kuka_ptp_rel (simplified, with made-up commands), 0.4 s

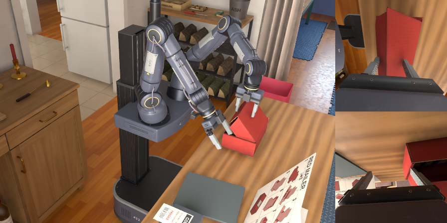R joints -46 19 -46 133 52 -8 -53, 452 -205 90, 63 0 -78, 2 100 2, 110. L joints -27 47 13 72 -25 78 -46, 482 -40 153, -4 0 -100, 100 -3 -4, 67. Torso joints 492. Base. Camera 783 -1352 990, -39 74 -55, 87 49 3

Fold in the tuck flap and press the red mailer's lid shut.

R: PTP_REL {A1 -0.44, A2 -0.11, A3 -0.48, A4 0.10, A5 0.18, A6 0.10, A7 -0.21}
R: GRIP(110.0)
L: PTP_REL {A1 0.36, A2 1.88, A3 -0.19, A4 -2.33, A5 0.31, A6 1.02, A7 -0.76}
L: GRIP(55.9)
